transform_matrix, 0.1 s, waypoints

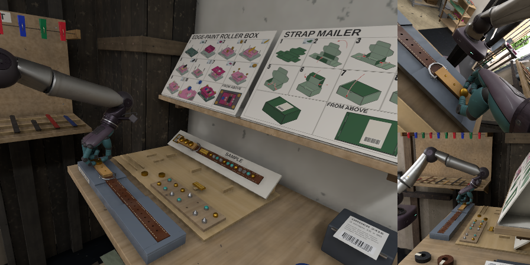R 482 131 35, 0 0 -100, -99 -16 0, 10, tips 17 28 106, 18 63 108, 6 43 74, -9 40 66, -21 39 59. Base. Camera 207 -605 402, 69 66 -30, 71 -70 8
matrix: 0.163 -0.987 -0.004 0.482 -0.987 -0.163 -0.001 0.131 0.000 0.004 -1.000 0.035; gripper: 0.010; thumb: 0.017 0.028 0.106; index: 0.018 0.063 0.108; middle: 0.006 0.043 0.074; ring: -0.009 0.040 0.066; little: -0.021 0.039 0.059
base: 0.000 0.000 0.000

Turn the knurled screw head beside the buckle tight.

matrix: -0.558 -0.830 -0.004 0.485 -0.830 0.558 -0.001 0.131 0.003 0.003 -1.000 0.034; gripper: 0.000; thumb: 0.018 0.038 0.102; index: 0.019 0.055 0.104; middle: 0.006 0.043 0.071; ring: -0.009 0.040 0.063; little: -0.021 0.039 0.056
base: 0.001 0.000 0.000
